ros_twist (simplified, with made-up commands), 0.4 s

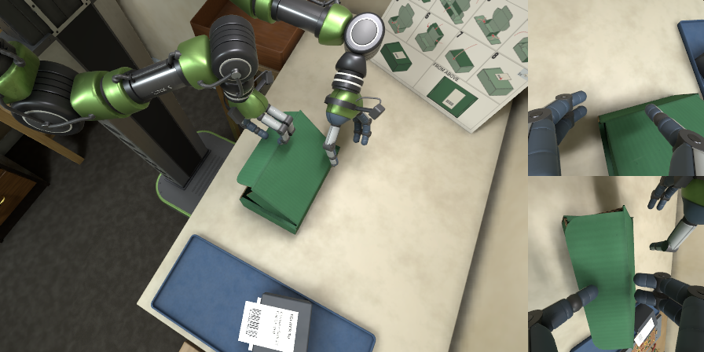R 467 -5 172, 56 -2 -83, 83 -3 56, 43, tips 0 -31 130, 12 29 131, -12 30 130. L 621 68 127, 39 -31 -87, -33 -93 18, 81, tips 0 49 146, 12 -48 146, -12 -48 147. Base. Camera 628 -262 706, -25 28 -93, 87 48 -9

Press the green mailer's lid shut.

right_twist: {linear: {x: 0.000, y: -0.001, z: 0.000}, angular: {x: 0.00, y: 0.00, z: 0.00}}
right_gripper: {position: 0.042}
right_thumb: {thumb_x: 0.000, thumb_y: 0.003, thumb_z: 0.000}
right_index: {index_x: 0.000, index_y: 0.000, index_z: 0.000}
right_middle: {middle_x: 0.000, middle_y: 0.000, middle_z: 0.000}
left_twist: {linear: {x: -0.052, y: -0.136, z: -0.138}, angular: {x: 0.51, y: 0.55, z: 0.28}}
left_gripper: {position: 0.080}
left_thumb: {thumb_x: 0.000, thumb_y: 0.000, thumb_z: 0.000}
left_index: {index_x: 0.000, index_y: 0.000, index_z: 0.000}
left_middle: {middle_x: 0.000, middle_y: 0.000, middle_z: 0.000}
cmd_vel: {linear: {x: 0.000, y: 0.000}, angular: {z: 0.000}}
